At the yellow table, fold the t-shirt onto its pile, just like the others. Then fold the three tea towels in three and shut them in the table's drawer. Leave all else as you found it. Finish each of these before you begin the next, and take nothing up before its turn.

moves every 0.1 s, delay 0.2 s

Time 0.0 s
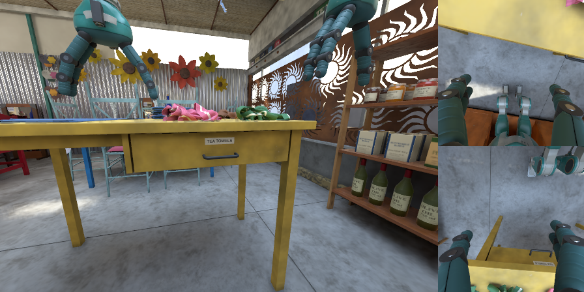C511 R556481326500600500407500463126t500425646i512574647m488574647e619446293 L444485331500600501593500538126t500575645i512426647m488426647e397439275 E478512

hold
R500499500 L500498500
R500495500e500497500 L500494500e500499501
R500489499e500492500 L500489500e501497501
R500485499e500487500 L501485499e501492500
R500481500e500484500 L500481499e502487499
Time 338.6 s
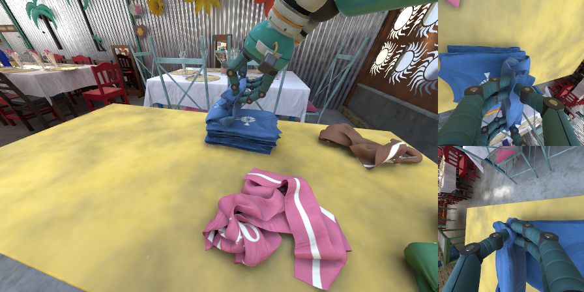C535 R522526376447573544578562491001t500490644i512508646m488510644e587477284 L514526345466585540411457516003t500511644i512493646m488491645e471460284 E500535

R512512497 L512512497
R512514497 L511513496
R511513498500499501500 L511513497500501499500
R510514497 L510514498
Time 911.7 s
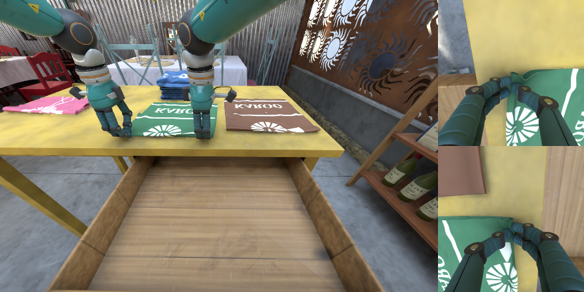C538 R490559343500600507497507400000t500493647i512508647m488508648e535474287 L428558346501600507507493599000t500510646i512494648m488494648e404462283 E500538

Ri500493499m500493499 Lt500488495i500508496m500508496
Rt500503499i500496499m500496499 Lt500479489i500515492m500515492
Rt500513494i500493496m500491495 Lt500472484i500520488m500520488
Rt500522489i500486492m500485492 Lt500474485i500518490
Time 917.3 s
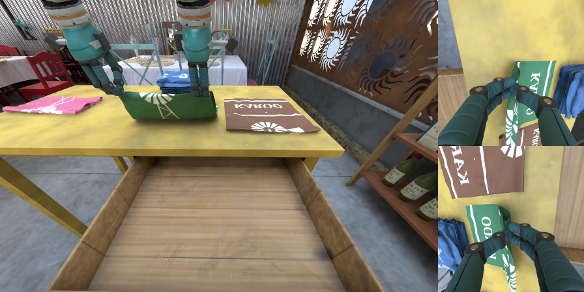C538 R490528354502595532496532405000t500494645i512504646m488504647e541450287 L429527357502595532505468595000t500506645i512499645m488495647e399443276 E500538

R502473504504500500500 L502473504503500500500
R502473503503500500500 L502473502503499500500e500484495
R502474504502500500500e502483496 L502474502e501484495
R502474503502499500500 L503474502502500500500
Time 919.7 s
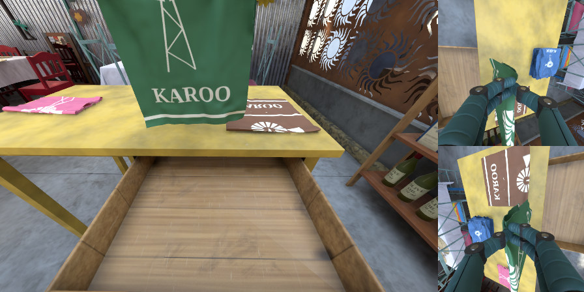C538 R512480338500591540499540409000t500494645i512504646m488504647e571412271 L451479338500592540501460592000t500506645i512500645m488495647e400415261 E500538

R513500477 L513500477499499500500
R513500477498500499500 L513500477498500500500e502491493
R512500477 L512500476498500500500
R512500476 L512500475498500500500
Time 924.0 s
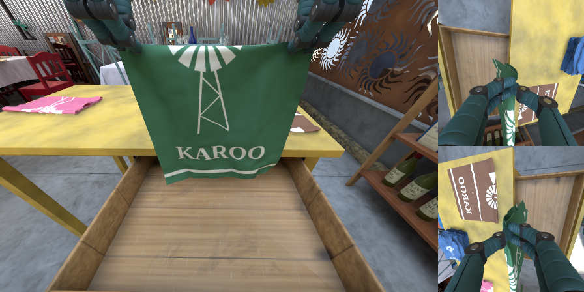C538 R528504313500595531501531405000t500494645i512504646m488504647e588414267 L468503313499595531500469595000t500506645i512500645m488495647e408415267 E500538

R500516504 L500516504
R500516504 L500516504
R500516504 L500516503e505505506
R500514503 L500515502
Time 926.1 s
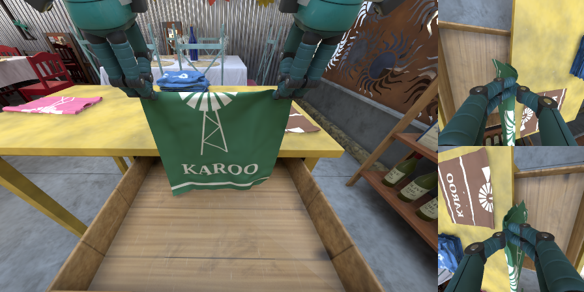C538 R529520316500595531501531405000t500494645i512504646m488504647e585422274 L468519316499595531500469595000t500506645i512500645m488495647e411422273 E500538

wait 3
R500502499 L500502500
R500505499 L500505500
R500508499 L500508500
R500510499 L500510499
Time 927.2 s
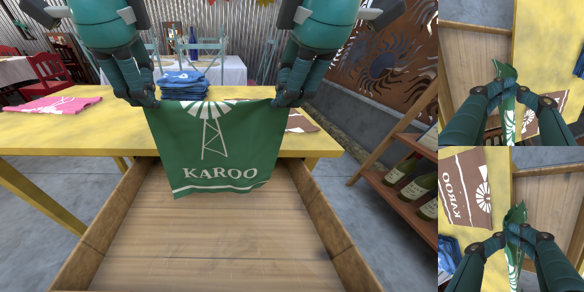C538 R528525315500595531501531405000t500494645i512504646m488504647e584425276 L468524315499595531500469595000t500506645i512500645m488495647e412425275 E500538

R501505485 L500505485498500499500
R500504484497500500500 L500504484497500500500
R500503485497500500500 L500503485497500501500
R500503485497500500500 L500503485497500500500
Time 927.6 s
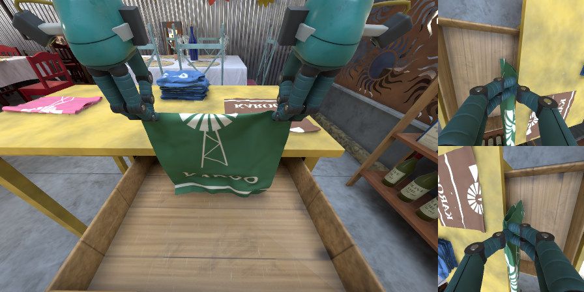C538 R529528309500596528500528404000t500494645i512504646m488504647e584424276 L468527309500596528499472596000t500506645i512500645m488495647e412424275 E500538

R500504484497500500500 L500504484497500500500
R500504484497500500500 L500504484497500500500
R500505485497500500500 L500505485497500500500
R501506486497500500500 L500506485497500500500
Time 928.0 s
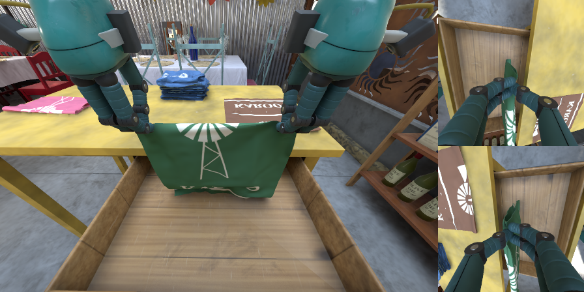C538 R529530302500597524500524403000t500494645i512504646m488504647e584425276 L468528302500597524500476597000t500506645i512499645m488495647e412425275 E500538

R500507485497500500500e497500501 L500506485497500500500
R500507485497500500500 L500506486497500500500
R500507486497499500500 L500507486497500500500
R501508486497500500500 L500508485497500500500e503502503
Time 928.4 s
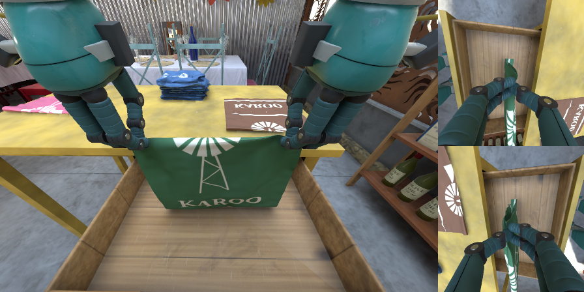C538 R529533295500598520500520402000t500494645i512504646m488504647e584425276 L468531295500598519500481598000t500506645i512499645m488495647e412426276 E500538

R500508486497500500500 L501508486497500500500e504503503
R500508486497500500500 L500508487497500500500e502503502
R500507486497500500500 L500507487497500500500
R500509486496500500500 L500509485496500500500
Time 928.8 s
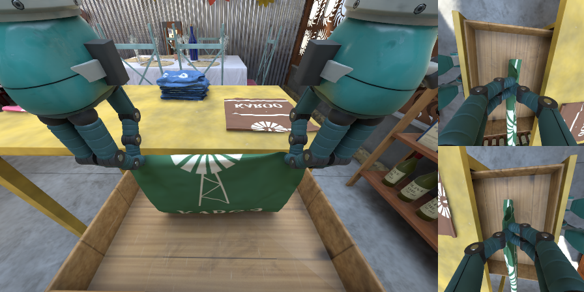C538 R529536289500599515501515401000t500494645i512504646m488504647e583427277 L468535289500599515500485599000t500506645i512499645m488495647e413427277 E500538

R500509487496500500500 L500509486496500500500
R500508487497500500500 L500508487497500500500
R500509487497500500500 L500509487497500500500
R500510487497500500500 L500509487497500500500
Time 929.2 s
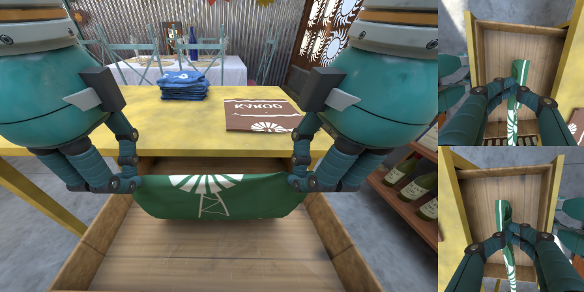C538 R529540283500599511500511401000t500494645i512504646m488504646e583430279 L468538283500599510500490599000t500506645i512499645m488495647e413430278 E500538

R500510487496500500500 L500509487497500500500
R501510487496500500500 L500510487496500500500
R501510488497500500500e495506505 L500510488496500500500e504507505
R500510489497500500500 L500510489497500500500e504506505
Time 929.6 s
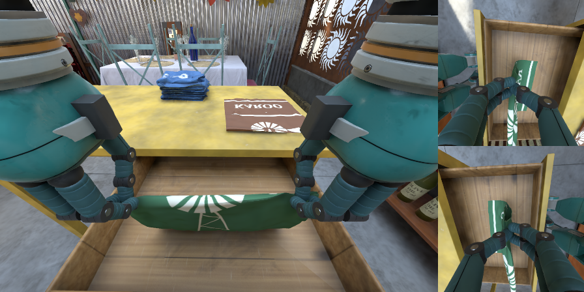C538 R529544277500600505500505400000t500494645i512504646m488504646e582434281 L468543277500600505500495600000t500506645i512499645m488495647e414434280 E500538

R500508490497500500500 L500509490497500500500e503507504
R500506492498500500500 L500507492
R500506493498500500500 L500506494498500500500
R500505496 L500504495
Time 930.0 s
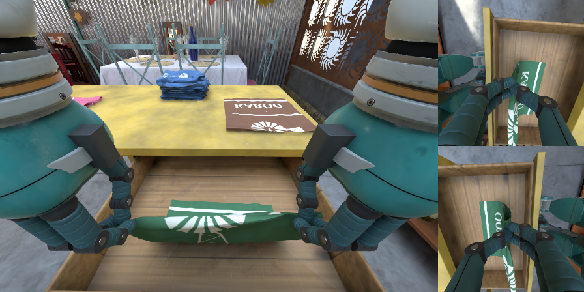C538 R529547273500600501500501400000t500494645i512504646m488504646e580436283 L468546273500600501500499600000t500506645i512499645m488495647e416436282 E500538

hold
hold
hold
hold
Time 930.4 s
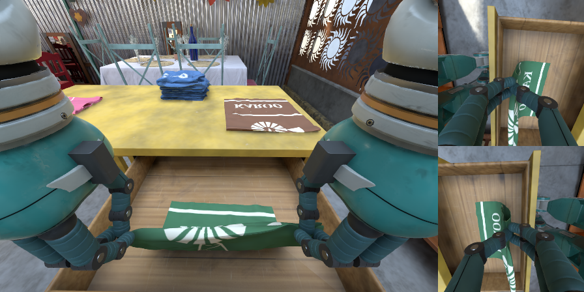C538 R529549271500600500500500400000t500494645i512504646m488504646e580437283 L468548271500600500500500600000t500506645i512499645m488495647e416437282 E500538

hold
R500502499 L500502500
R500505497499500500500 L499505500
R500509496499501499500 L499509500499501500500
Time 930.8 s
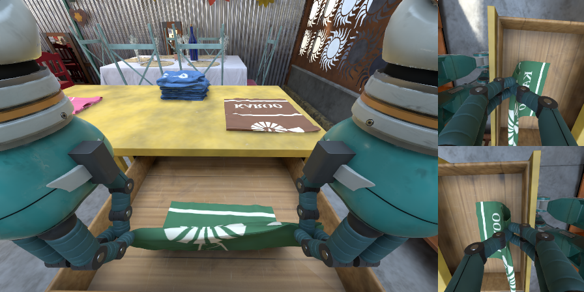C538 R529549271500600500500500400000t500494645i512504646m488504646e580438283 L468548271500600500500500600000t500506645i512499645m488495647e416438283 E500538

R499512496499502500500 L500511501498502500500
R499514497498501500500 L500513501
R500514497498501500500 L500513500499501500500
R500514498499502500500 L499514500499501500500
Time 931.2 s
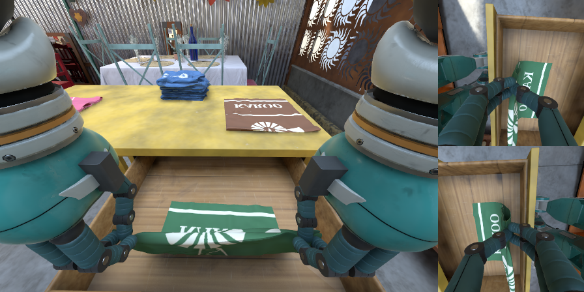C538 R529554270500600498499498400000t500494645i512504646m488504646e579443285 L468552271500600498501502600000t500506645i512499645m488495647e416442284 E500538

R500515499499502500500 L500514501499502500500e504509503
R500515500 L500514502498502500500e505508503
R500515501499501500500 L500513503e504509503
R500515502 L500514503e502511504
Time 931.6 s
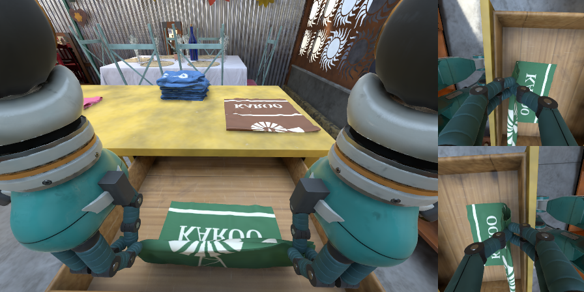C538 R529561269500600496497496400000t500494645i512504646m488504646e578449286 L468559272500600496504504600000t500506645i512499645m488495647e418446285 E500538

R499513503499501500500 L500512504500501500500e502510503
R499510502 L500509504e502507502
R500507502 L500506503e501504501
L500504501499500500500
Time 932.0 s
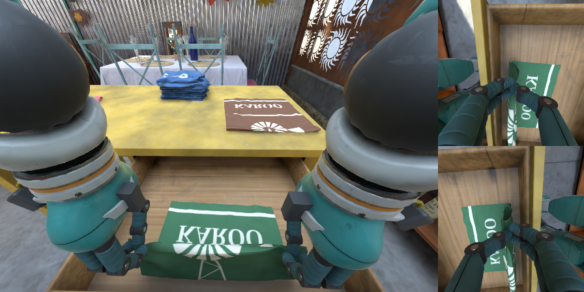C538 R528566270500600495495495400000t500494645i512504646m488504646e577453288 L468563273499600495505505600000t500506645i512499645m488495647e419450287 E500538

L500501501
hold
hold
hold
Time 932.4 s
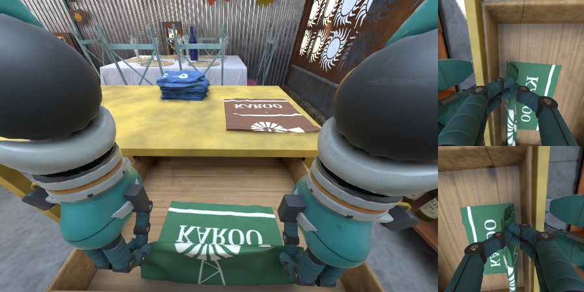C538 R529567270500600495495495400000t500494645i512504646m488504646e577454288 L468565274499600494505506600000t500506645i512499645m488495647e419451287 E500538

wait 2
R500499502 L500499502
R500498505 L500499505
R500498508 L501498508
R500497510499500501500e499493499 L501498510
R501497513 L501498513499500500500
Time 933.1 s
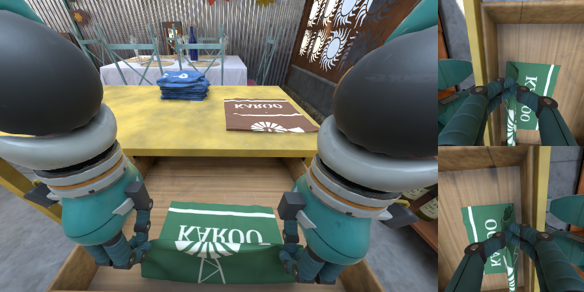C538 R529567272500600495495495400000t500494645i512504646m488504646e578453287 L468564276499600494505506600000t500506645i512499645m488495647e419450287 E500538

R501497516499500500500 L500498515
R501499517 L500499517
R500500517 L501500517499500500500
R500501517499500500500 L501502517e502501501
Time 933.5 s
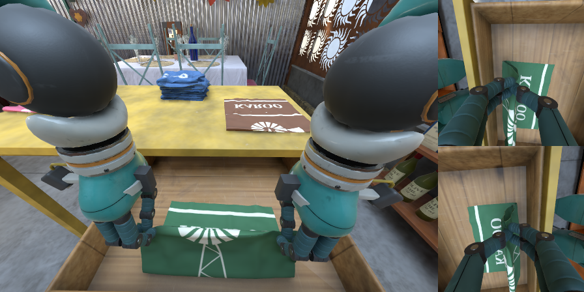C538 R529566278499600493495493400000t500494645i512504646m488504646e578451287 L468563281499600493505507600000t500506645i512499645m488495647e419450286 E500538

R501503517 L501504517499500500500e503503501
R501505517499500500500 L500506516499500500500e501506501
R500506516499500500500 L500507515499500500500e501509502
R500507515499500500500 L501508515499500500500e502510502
